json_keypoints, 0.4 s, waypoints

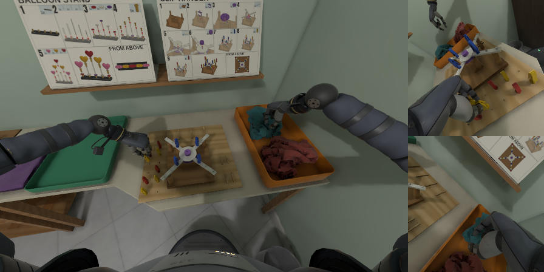R 563 -287 221, 0 0 -100, 95 32 0, 8, tips 15 31 125, 16 63 126, 6 44 74, -10 40 66, -21 39 60. L 484 279 92, 0 0 -100, -12 99 0, 0, tips 15 -36 124, 16 -57 125, 6 -44 68, -10 -40 60, -21 -40 55. Base. Head 0 49. Camera 128 1 636, 66 0 -75, 0 -100 0
{"right": {"points": [563.3, -286.7, 341.4, 550.2, -290.9, 221.4, 576.4, -282.1, 221.4], "thumb": [15.2, 30.7, 124.9], "index": [15.7, 63.0, 125.6], "middle": [5.8, 43.6, 74.1], "ring": [-9.8, 39.9, 65.8], "little": [-21.4, 38.7, 59.6]}, "left": {"points": [484.2, 278.4, 212.3, 483.1, 288.7, 92.3, 485.5, 268.9, 92.2], "thumb": [14.8, -35.9, 123.7], "index": [16.0, -56.5, 124.9], "middle": [6.1, -44.2, 68.5], "ring": [-10.0, -40.0, 60.5], "little": [-21.2, -40.0, 55.0]}, "base": [0.0, 0.0, 0.000], "head": [0.000, 0.853]}

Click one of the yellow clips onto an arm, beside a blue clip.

{"right": {"points": [563.3, -287.4, 341.1, 551.0, -291.3, 221.0, 576.2, -282.6, 221.1], "thumb": [14.4, 31.5, 124.0], "index": [15.6, 62.8, 125.6], "middle": [6.6, 42.9, 73.3], "ring": [-9.8, 40.0, 66.0], "little": [-21.2, 38.7, 59.6]}, "left": {"points": [512.5, 219.0, 274.2, 515.4, 228.7, 154.3, 510.5, 209.3, 154.2], "thumb": [16.5, -48.1, 119.5], "index": [18.0, -45.0, 120.5], "middle": [6.1, -44.3, 64.4], "ring": [-10.0, -40.6, 57.9], "little": [-21.4, -41.0, 52.7]}, "base": [-0.1, 0.0, 0.000]}
